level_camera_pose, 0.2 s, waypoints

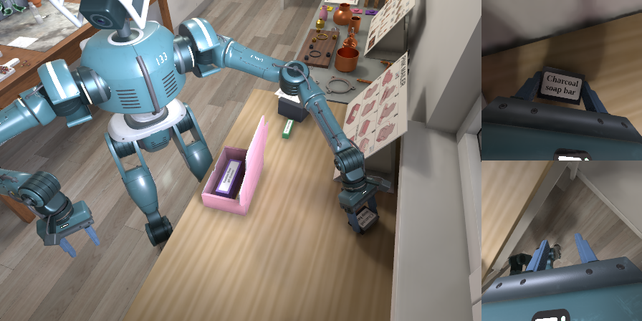R -443 736 391, 9 99 -14, -86 1 -51, 50. L 326 844 510, 32 87 -38, -77 0 -64, 74. Base. Camera 862, -4 74 67, 100 5 0
R389684348509599486414501449050 L582711378532587462423500436074 B500500500

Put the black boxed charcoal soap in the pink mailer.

L580703378532587462423500437070
